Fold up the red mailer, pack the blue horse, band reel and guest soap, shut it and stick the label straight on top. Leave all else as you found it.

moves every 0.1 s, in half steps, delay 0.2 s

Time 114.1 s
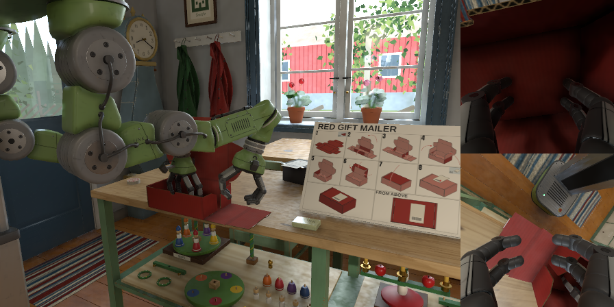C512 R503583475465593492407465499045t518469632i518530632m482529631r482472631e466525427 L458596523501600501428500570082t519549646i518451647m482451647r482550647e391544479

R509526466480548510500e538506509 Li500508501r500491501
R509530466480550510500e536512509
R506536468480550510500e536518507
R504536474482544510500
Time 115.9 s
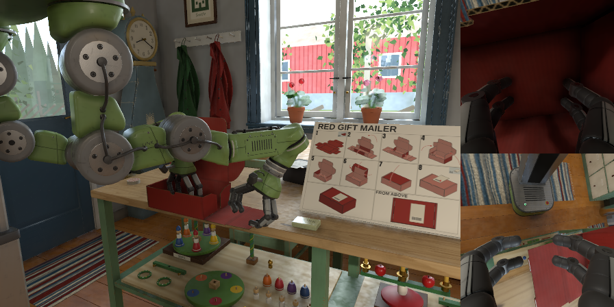C512 R507592464449586495431462561044t518470631i518530631m482531631r482470630e472527424 L458596523501600500428501570082t519549646i518451646m482451647r482550646e391544479

Re518502516 Le512488512
Re518500516 Le510484510
Re518498516 Li500509501e512488512
Lr500488501
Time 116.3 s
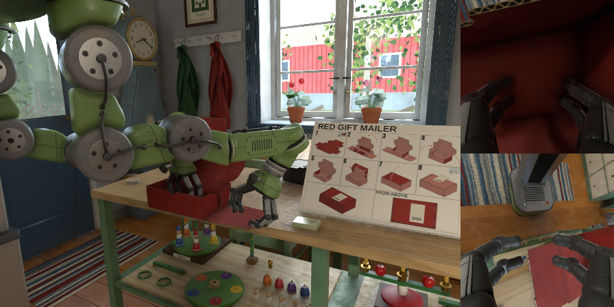C512 R507592464449586495431462561044t518470631i518530631m482531631r482470630e472527424 L458596523501600500428500570082t519549646i518451646m482451647r482549647e391542479

hold
hold
L486544494
L482556492498498504500
L482558492
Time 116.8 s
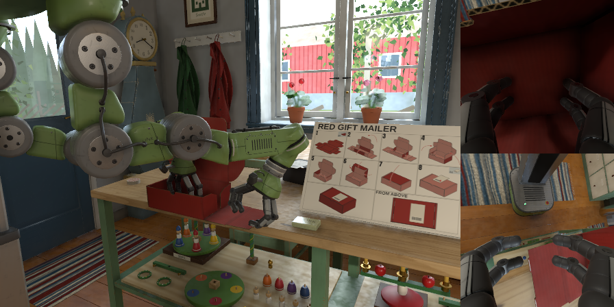C512 R507592464449586495431462561044t518470631i518530631m482531631r482470630e472526424 L458596523501600501428500570082t519549646i518450646m482451647r482549647e391541479

Li500510502
L484558492
Lt499500501i500511503
R498506502
R498532502 Lt499501501
